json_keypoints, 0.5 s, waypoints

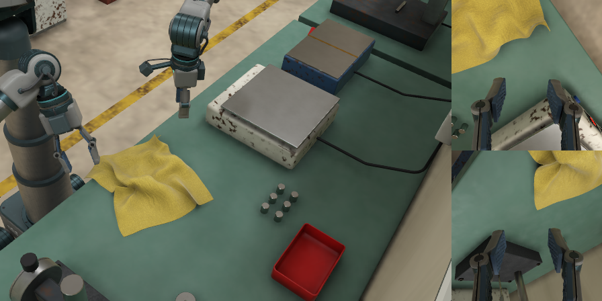R 360 -104 158, 45 -5 -89, 59 76 26, 51. L 399 193 153, 0 0 -100, -72 69 0, 50. Base. Camera 946 -525 941, -34 61 -72, 81 58 11
{"right": {"points": [306.3, -98.9, 265.3, 338.7, -131.5, 148.9, 380.8, -77.4, 167.1]}, "left": {"points": [399.6, 193.8, 272.8, 374.2, 217.4, 152.8, 424.6, 169.3, 152.8]}, "base": [0.0, 0.0, 0.000]}

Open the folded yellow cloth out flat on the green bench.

{"right": {"points": [402.9, -121.0, 300.6, 391.2, -141.8, 177.8, 456.8, -116.7, 187.8]}, "left": {"points": [437.0, 217.5, 303.2, 403.6, 227.1, 183.1, 470.2, 206.6, 183.2]}}
